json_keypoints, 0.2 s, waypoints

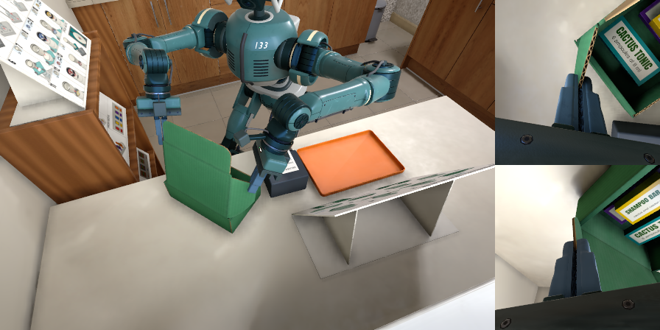R 579 -5 181, 44 19 -88, -72 66 -22, 2. L 589 300 180, 43 -21 -88, -75 -62 -23, 2. Base. Camera 895 500 717, -52 -36 -78, -52 85 -4
{"right": {"points": [526.3, -28.1, 286.9, 586.5, -12.6, 183.8, 570.8, 1.8, 179.0]}, "left": {"points": [536.9, 325.4, 284.9, 580.8, 293.6, 177.2, 597.2, 307.2, 182.2]}, "base": [0.0, 0.0, 0.000]}

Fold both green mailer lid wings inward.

{"right": {"points": [506.5, 2.6, 281.5, 570.0, 5.0, 179.3, 562.2, 23.3, 176.9]}, "left": {"points": [514.1, 297.1, 277.5, 570.3, 273.0, 173.7, 579.0, 290.8, 176.2]}, "base": [-0.2, 0.2, 0.000]}
